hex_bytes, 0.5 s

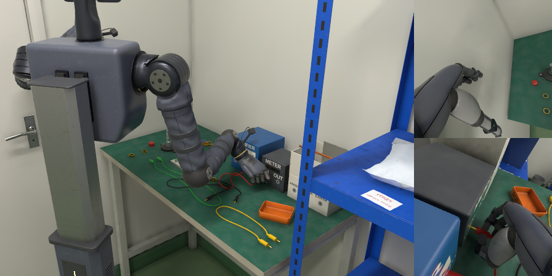R 216 763 1341, 27 93 23, 64 0 -77, 0, tips 18 37 105, 19 58 106, 7 45 63, -10 43 56, -22 42 51. L -425 382 1674, 0 100 0, -29 0 -96, 96, tips 15 12 123, 21 -106 124, 4 -106 125, -13 -107 122, -28 -104 102. Base. Camera 785, 0 39 92, 100 0 0

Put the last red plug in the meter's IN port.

8457EF7F3800800800FFF800800800800800800800800800800800800800800800800800800800800800000800800800800800800800800800800800800800800800800800800
